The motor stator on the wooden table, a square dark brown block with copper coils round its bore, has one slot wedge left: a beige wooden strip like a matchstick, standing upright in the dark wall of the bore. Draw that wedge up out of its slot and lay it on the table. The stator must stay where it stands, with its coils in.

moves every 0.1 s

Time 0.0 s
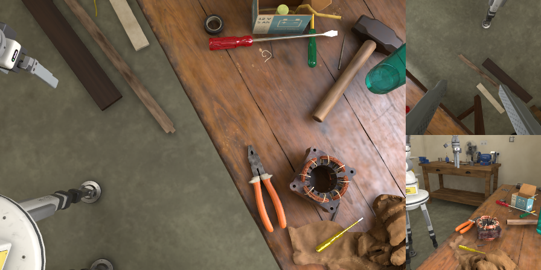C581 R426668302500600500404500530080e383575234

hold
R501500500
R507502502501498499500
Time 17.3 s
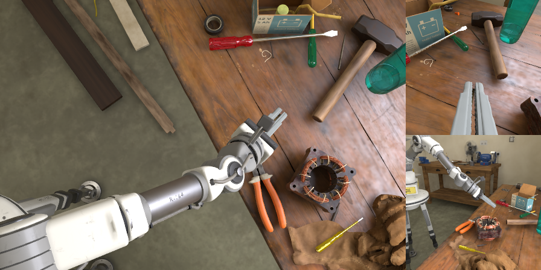C581 R545713295554562557573500431004e449621232

R496524505498497502500
R499516501
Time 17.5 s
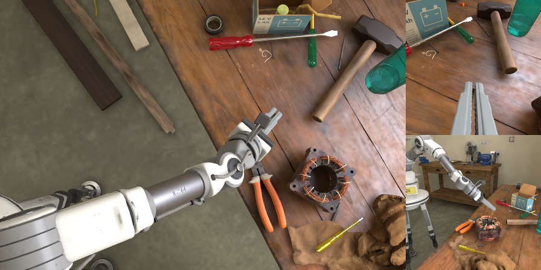C581 R544719296551564557574500433004e450624234

R500511500
R501509501
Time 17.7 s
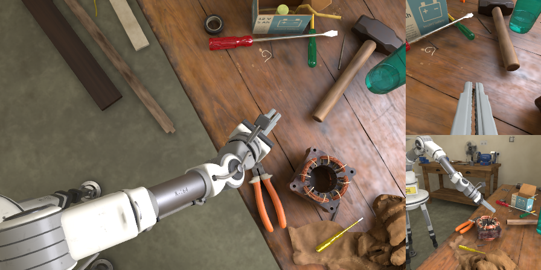C581 R544721296551564557574500433004e451626234

R503506503
R505505505
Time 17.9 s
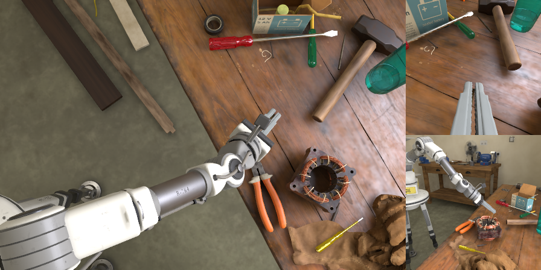C581 R545722297551564557574500433004e451627234

R506507507
R506510507
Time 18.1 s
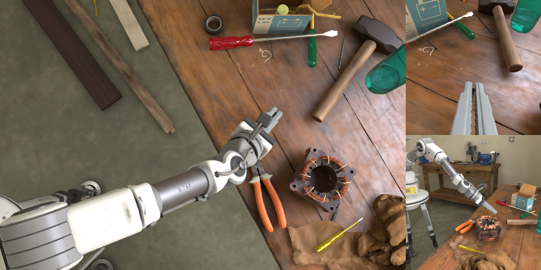C581 R546723298551564557574500433004e452629236

R506511506500501500508
R505512505
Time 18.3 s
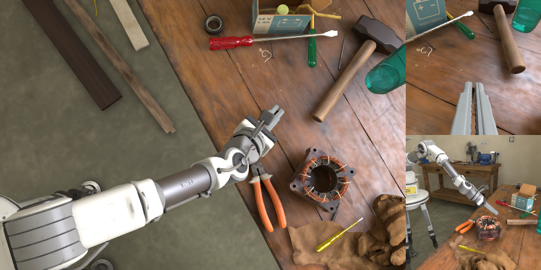C581 R547726299551564557574500433004e452632237

R505511505
R503510504
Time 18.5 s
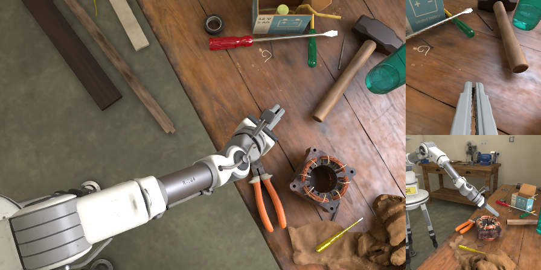C581 R548728300551564557574500433004e453634238

R502509503
R501506501500500500516
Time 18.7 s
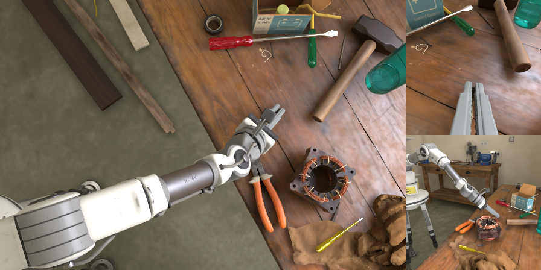C581 R548730301552564557574500433004e454636239

R501504501
hold
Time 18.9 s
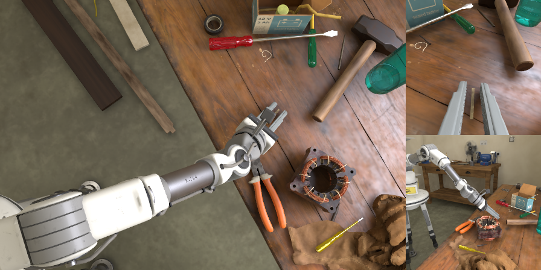C581 R549731301551564557574500433020e454637239

R500500500
hold
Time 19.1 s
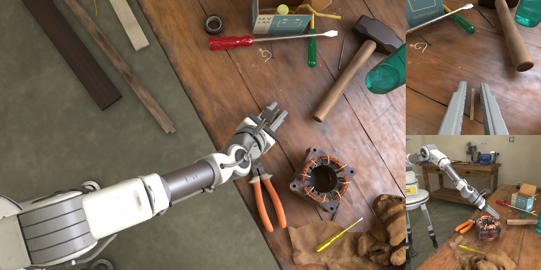C581 R549731301551564557574500433020e454637239

hold
hold
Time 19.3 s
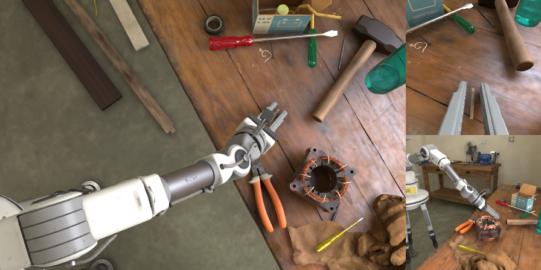C581 R549731301551564557574500433020e454637239

R500494500500500500510
R499486499500500500525
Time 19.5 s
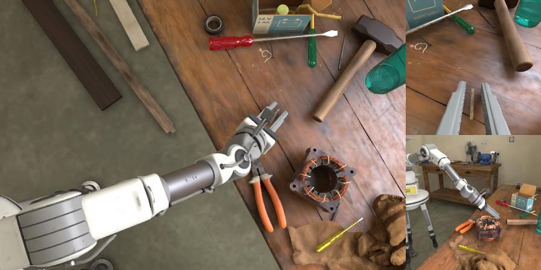C581 R549729301552564557574500433030e454636239

R497475497
R494467493500500500527e491472494
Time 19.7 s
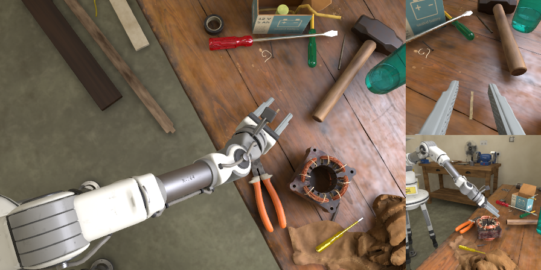C581 R548724300552564557574500433052e452633239

R491459490e487464491
R489456487500500500520e483461492
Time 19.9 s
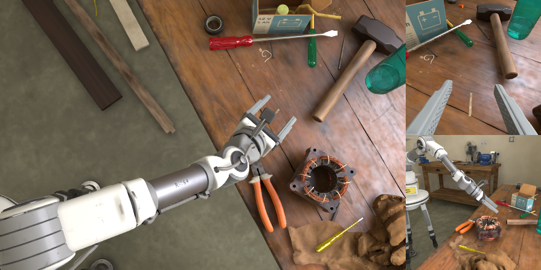C581 R546717298552564557574500433064e450625237

R488457487e481462494
R488462487e482467494
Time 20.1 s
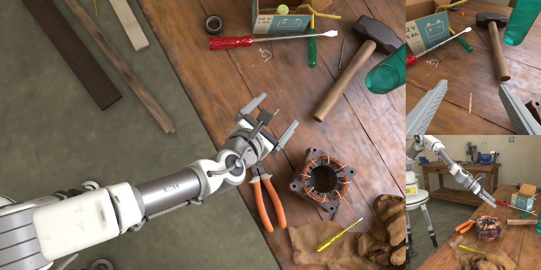C581 R543706295552564557574500433080e446617235

R490471489
R493480493
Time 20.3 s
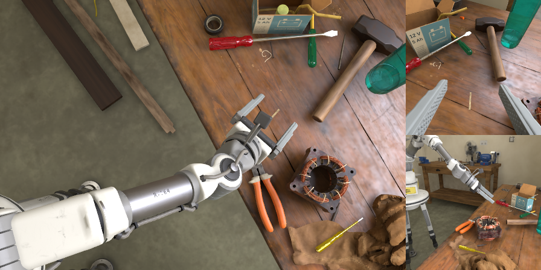C581 R541701293552564557574500432080e443612234

R496491497
hold
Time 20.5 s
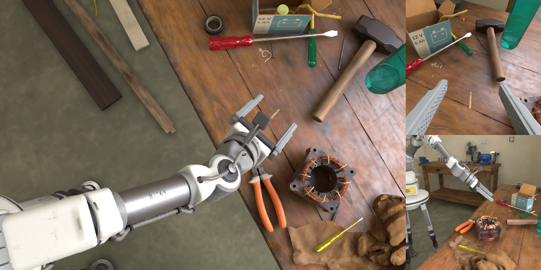C581 R541699292552564557574500433080e441610234

hold
R500500500
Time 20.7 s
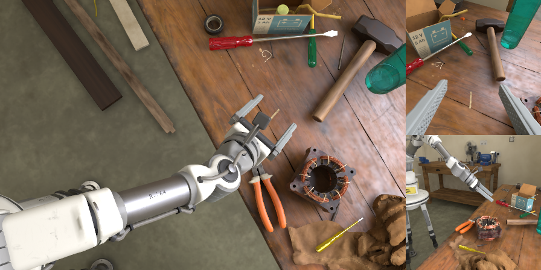C581 R541699292552564557574500433080e441610234

hold
hold
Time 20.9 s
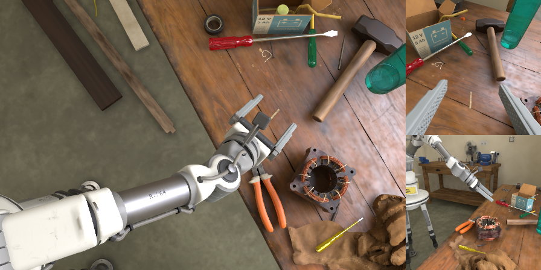C581 R541699292552564557574500433080e441610234

hold
hold
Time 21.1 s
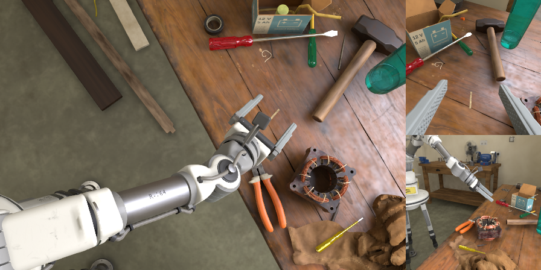C581 R541699292552564557574500433080e441610234

hold
hold
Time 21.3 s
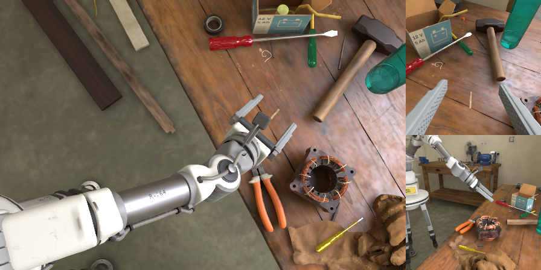C581 R541699292552564557574500433080e441610234

done
